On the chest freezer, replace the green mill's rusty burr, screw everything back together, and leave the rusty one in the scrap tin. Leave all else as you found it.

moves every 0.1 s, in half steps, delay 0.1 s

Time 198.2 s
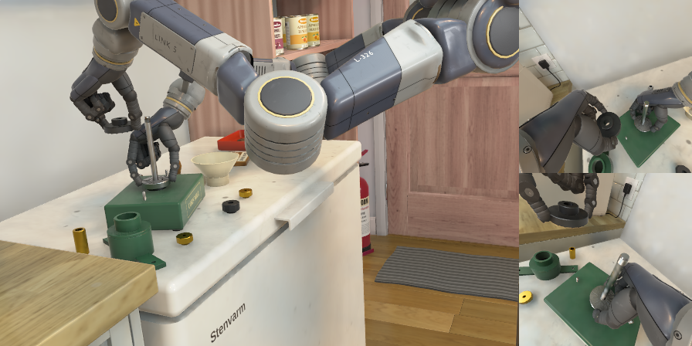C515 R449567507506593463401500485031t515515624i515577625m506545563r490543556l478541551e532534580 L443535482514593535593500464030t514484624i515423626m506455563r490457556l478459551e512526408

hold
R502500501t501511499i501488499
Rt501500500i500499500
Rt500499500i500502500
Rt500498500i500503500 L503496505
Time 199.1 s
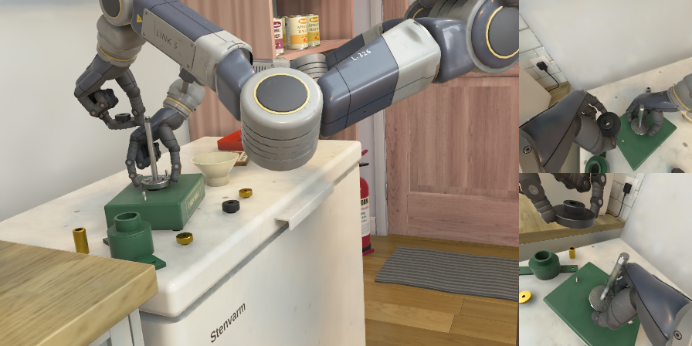C515 R449567508506593463401500485039t515510624i515582626m506544564r490543556l478541551e532534580 L444534487514593535593500464031t515484625i515423626m506455563r490457556l478459551e510525411

R494460549t500499500m500500506r500499503 L520474580e480474542
R491464556500502500500m500499505r500501504l500500502 L518482564e484476535
R489478548498512500500m500499504l500501503 L515502542
R485494541496522501500r500501503 L508518525
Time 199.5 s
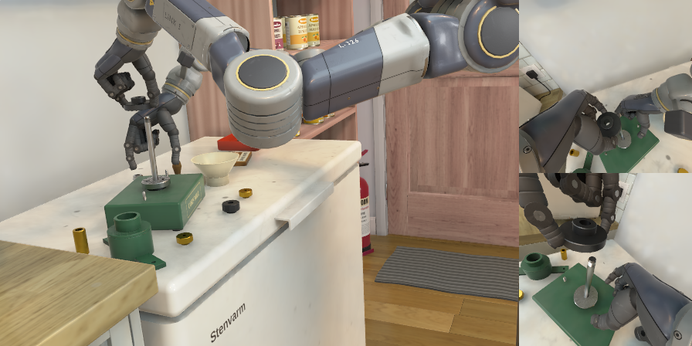C515 R447560518506593463401500485045t515506624i515587626m506544572r490541561l478539556e534531584 L448529503514593535593500463031t515484625i515423626m506455563r490457556l478459551e506520420

R480504544496528501500r500500502l501500502 L505516511
R476508553498532500500m500500501l501500501e509500512
R475510558497534503500r500499501l501500501e507498513
R476510560497536503500r500499501l500500501
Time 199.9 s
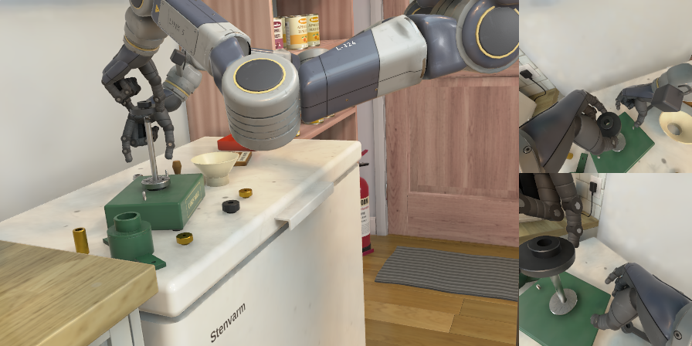C515 R443560527499592460400500502044t515506624i515587626m506543574r490542564l479540558e536532587 L449532507514593535593500464031t515484625i515423626m506455563r490457556l478459551e506522421

R476510560496536501500
R475510558496536501500r500499501
R473510558496536501500
R475510556496534501500
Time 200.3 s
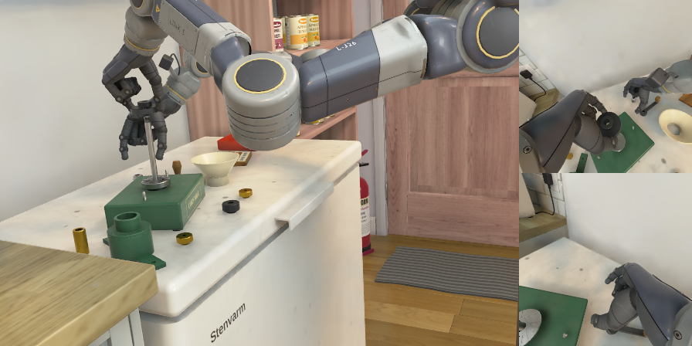C515 R437563540487591460404499529044t515506624i515587626m506543574r490541565l479539559e538533589 L449532507514593535593500464031t515484625i515423626m506455563r490457556l478459551e506522421

R480510544496532501500
R486510534499530502500
R492518525500518502500e497502495
R494528518500506500500e499502496
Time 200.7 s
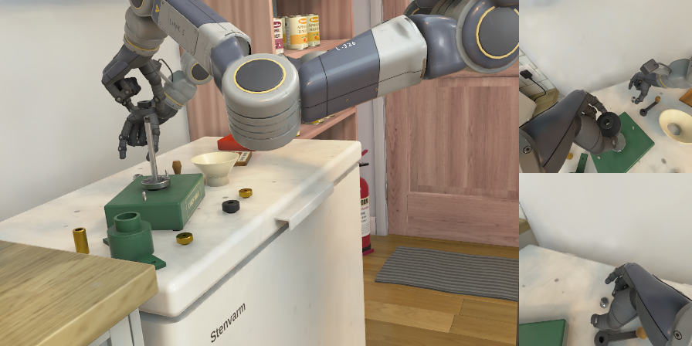C515 R430566552475589462416500555044t515506624i515587626m506543574r490540566l479539559e538534588 L449532507514593535593500464031t515484625i515423626m506455563r490457556l478459551e506522421

R496520509
hold
hold
hold
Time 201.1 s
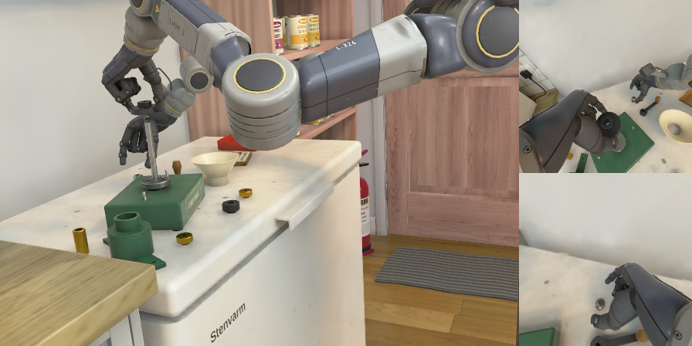C515 R429570555474589463418500557044t515506624i515587626m506543574r490540566l479539559e538534588 L449532507514593535593500464031t515484625i515423626m506455563r490457556l478459551e506522421

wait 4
Ri500501500m500500501
Rt500496500i502506500m500501511
Rt500489500i505511500m499515534
Rt500484499i506513500m499537546
Rt500486499i506512499m501557537
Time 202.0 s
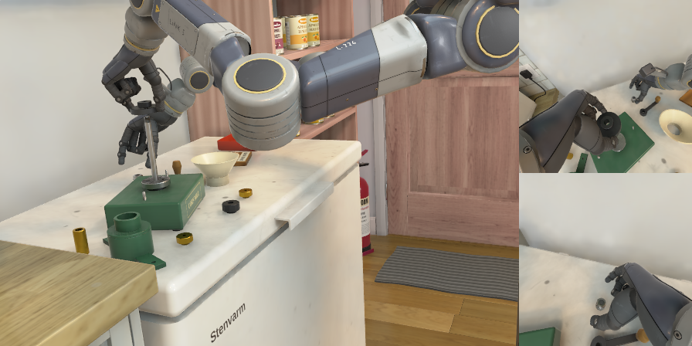C515 R429570554474589463418500557052t515502625i517593626m506545589r490540566l479539559e538534588 L449532507514593535593500464031t515484625i515423626m506455563r490457556l478459551e506522421

Rm501547517
Ri502503499m501528502
Rm500511499
hold
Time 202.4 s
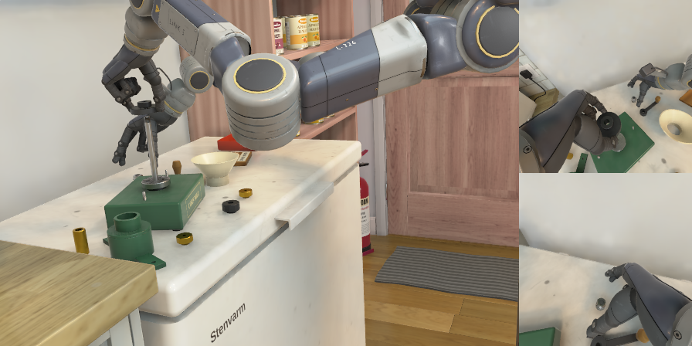C515 R429570554474589463418500557096t515488623i523604625m506602626r490540566l479539559e538534588 L449532507514593535593500464031t515484625i515423626m506455563r490457556l478459551e506522421

hold
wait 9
Rt500510501i500495500m500494500 L503498497
Rt500516501i500488500m500488500 L503502497
R503500497t500515501m500488500 L503504495
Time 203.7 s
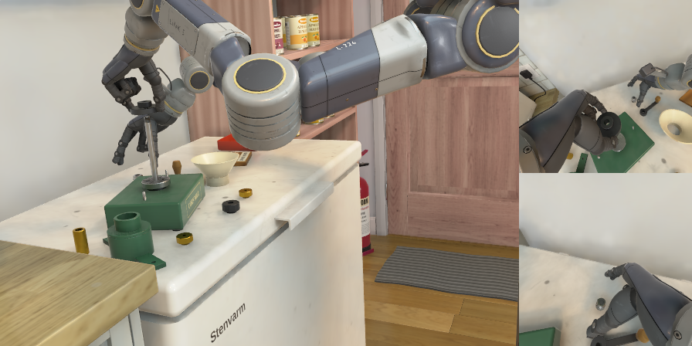C515 R429570555474589463418500557096t515490624i523602625m506605625r490540566l479539559e538534588 L449532507514593535593500464031t515484625i515423626m506455563r490457556l478459551e506522421

Rt500512500m500488500 L503506497
Rt500513500i501492499m500488500 L503506497
R502498500t500513500i501487500m500488500 L502508500
Rt500511500i500487500m500488500 L502508500
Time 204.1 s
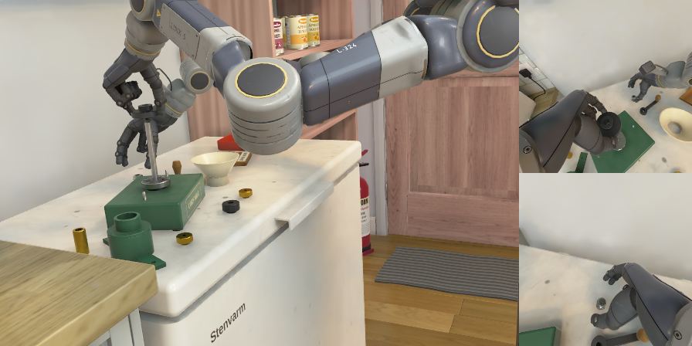C515 R429570554474589463418500557066t515509624i523590625m506589625r490540566l479539559e538534588 L449534506514593535593500464031t515484625i515423626m506455563r490457556l478459551e506523421

Rt500503500i500489500m500489500 L502508500
Rt500502500i500495500m500495500 L504506499
Rt500502500i500496500m500496500
Ri500499500
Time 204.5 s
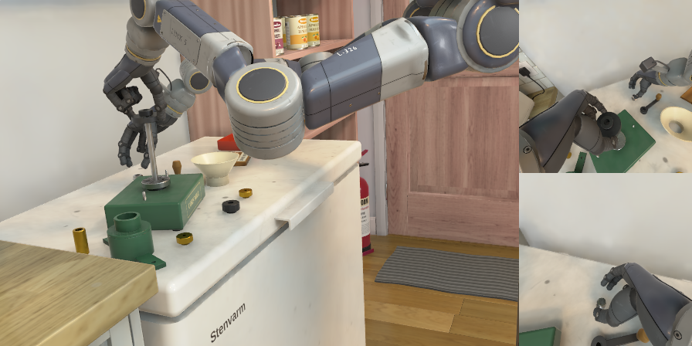C515 R429570554474589463418500557043t515518625i524576625m506576625r490540566l479539559e538534588 L449536506514593535593500464031t515484625i515423626m506455563r490457556l478459551e507525421

Rt500499500m500499500
Rt500504499i500498500m500498499
R502504500t500501500i500499500m501500500 L502504500
R502520501 L502530500
R503536503i500501500 L501556498
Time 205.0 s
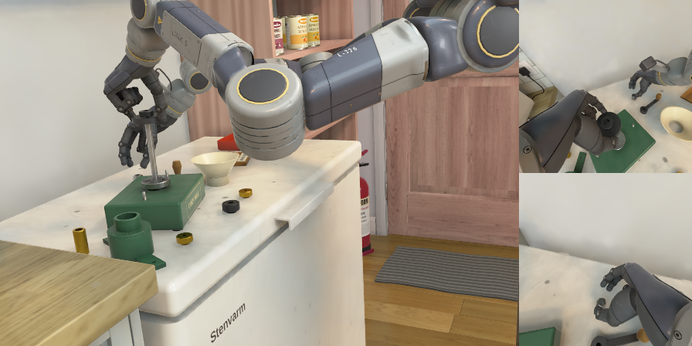C515 R429570554474589463418500557037t515521624i524573625m506573625r490540566l479539559e538534588 L449537506514593535593500464031t515484625i515423626m506455563r490457556l478459551e507525420

R502540501 L501574498e515540492
R502534500 L502582500e517542494
R502518500 L502580500500500502500e518544498
L504568499e516538500
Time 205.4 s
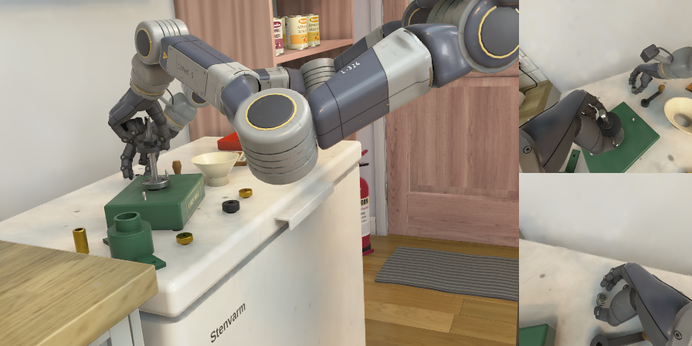C515 R429578555474589463418500557039t515520625i524574625m507574625r490540566l479539559e539538587 L449550506514593535593500463031t515484625i515423626m506455563r490457556l478459551e510534419

L504548499
L502526500
L502510500
L502500500
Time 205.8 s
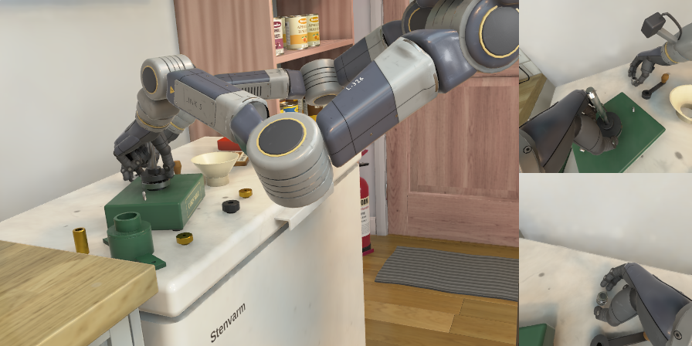C515 R429579555474589463418500557039t515520625i524574625m507574625r490540566l479539559e539538587 L449564506513593535593501463031t515484625i515423626m506455563r490457556l478459551e513540419

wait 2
R504500499t500505500i500496500m500495500 Lt501485498i501515498
Lt500496500i500504500
R504500499t500505500i500496500m500495500 Lt500501500i500499500
Rt500505500i500496500m500495500 Lt500502500i500498500
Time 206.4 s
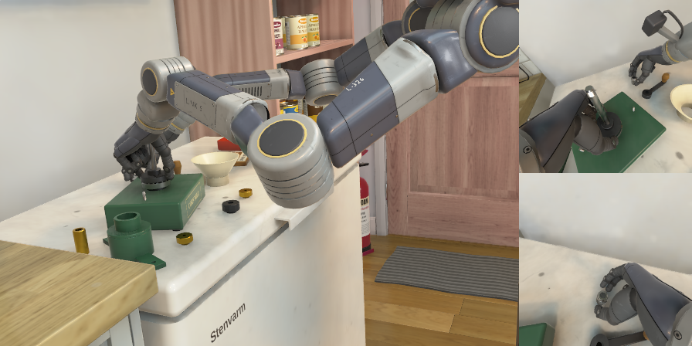C515 R429579555474589463418500557032t515524625i524571625m507570625r490540566l479539559e539539587 L449564506513593535593501463031t515485625i515422626m506455563r490457556l478459551e513541419

Rt500504500i500496500m500495500 Lt500503500i500497500
Rt500504500i500496500m500495500 Lt500505500i500495500m500500501r500501501l500500501
Rt500505500i500495500m500495500 Lt500508500i500492500m500501505r500502504l501501504
Ri500495500m500495500 Lt500506500i500494500m500502507l501503504
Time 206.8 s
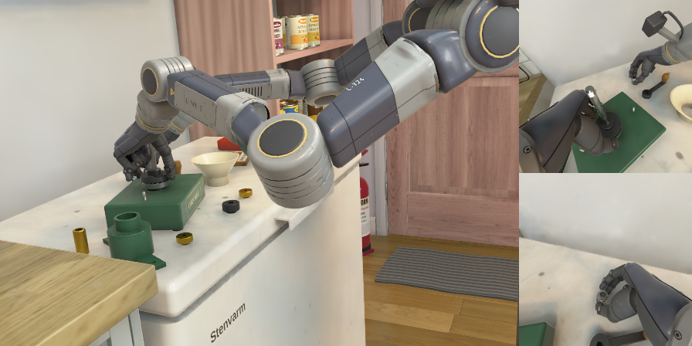C515 R429579555474589463418500557022t515528625i524566625m507564625r490540566l479539559e539539587 L449564506513593535593501463037t515488625i515418626m506455563r490457556l478458551e513540419

Rt499500500i500495500m499500500 Lm500501507r500502506l500501504
Rt500504499i500499500m499498499 L501498496m500500506r500500504l500500502
Rt500509497i499498499m499497498r500500498l500500499 L495484481r500500504l500500502
Rt501513497i499497499m500495498r500500497l501500497 L489468464t500499500r500500502
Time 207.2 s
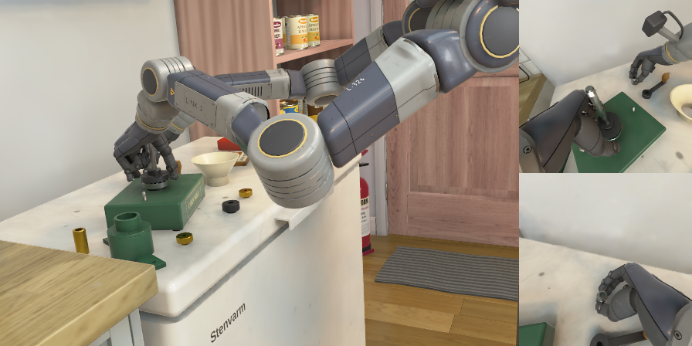C515 R429579555474589463418500557019t515529625i524563626m506562626r490540566l479539559e539539587 L449564506513593535593501463045t515494625i515413626m506457572r490459562l478460556e513541419

Rt501509498m500496499 L485462448m500500501r500500502l500500502
R503496497r500500497 L487464441500498500500r500500502l501500502
R503480497i499495498m500495498r500500497l500500498 L493476448500486500500e505488472
R505462495500498500500l500500498 L500490459500474500500r500501501l501500501
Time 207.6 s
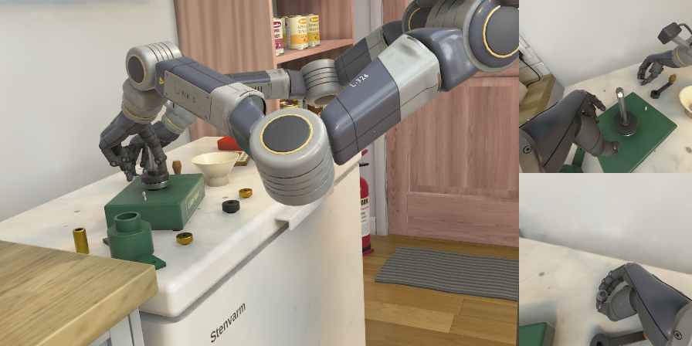C515 R429579555474589463418500557017t515531624i524564626m506562626r490540563l479539557e539539587 L446557496513593535593501464044t515494625i515413626m506457574r490459565l478461558e514538414

R508448484500492500500r500500497l500500498 L505498455498468499500l500500501
R514444472500486500500t501509497l500501498e493476506 L508500449498464499500
R522438455500478500500r500501497l500501498e494474508 L507500445500462500500
R527430442500470500500t501510497m500495498l500501498e493474506 L507502445500464500500
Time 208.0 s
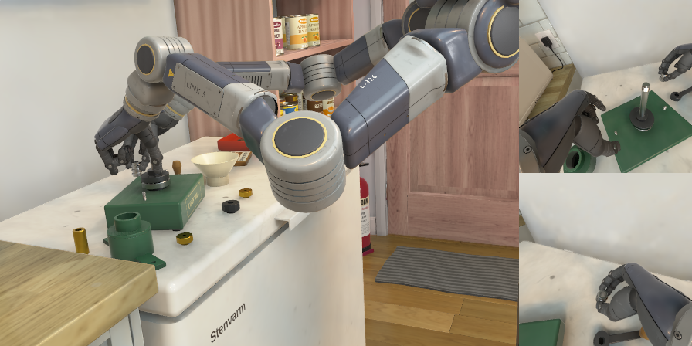C515 R431570551477589461415500552017t515531625i524563625m506562625r491540559l479540554e538535588 L446556486505593537599500487044t515494625i515413626m506457574r490460566l479461559e517539407

R527428435500468500500t501511497i499495499m500494498l500501498e488470501 L507502445498464500500
R527428434500468500500t501512497i499494499r499501499 L505500445498464500500
R527430434498468500500r499501499l500501499 L505500445498464499500
R529430433498470500500 L505500447500464498500
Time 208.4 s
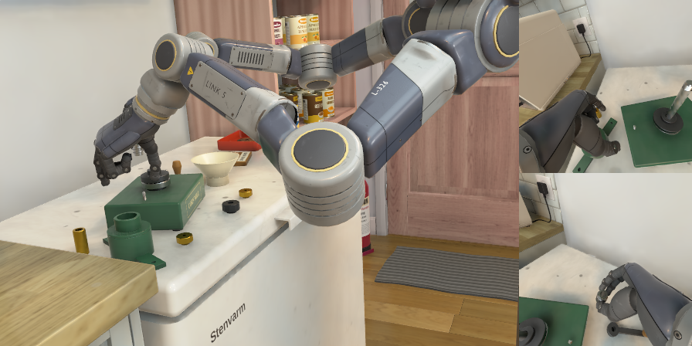C515 R437554537486589457405500531017t515531624i523563625m506562625r490541557l478541552e536529589 L446557473494593536599500515044t515494625i515413626m506457574r490460566l479461559e522541402

R529432433500470500500 L506500457500466500500
R529430433500470500500r500502499 L506504466498470500500e503500495
R531432433500468500500 L506516474498482500500
R529436435500470500500e477464475 L503524481500492500500
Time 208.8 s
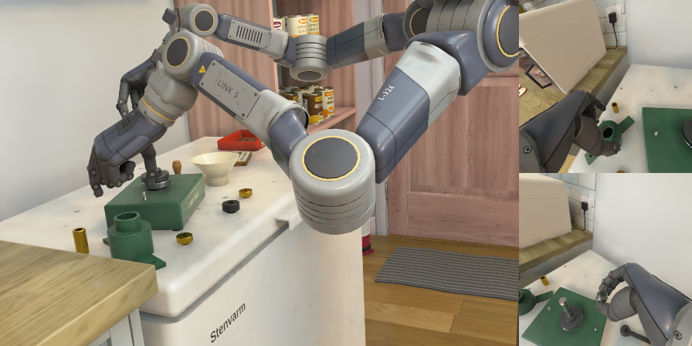C515 R443539522496589455400500508017t515531624i523563626m506562626r490542556l478542551e532523586 L447557463486593533592500540044t515494625i515413626m506457574r490460566l479461559e524543401

R523446445500474500500e480464476 L501518489
R518460456498478500500
R514488472498486499500
R510508483500492500500
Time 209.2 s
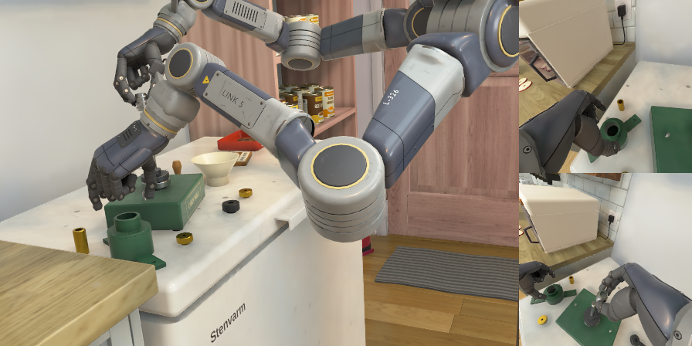C515 R448528510505589455401500488017t515531624i523563626m506562626r490543556l478542551e528516581 L447561460484593533590500543044t515494625i515413626m506457574r490460566l479461559e526545400

R508512492
R505504497
hold
hold
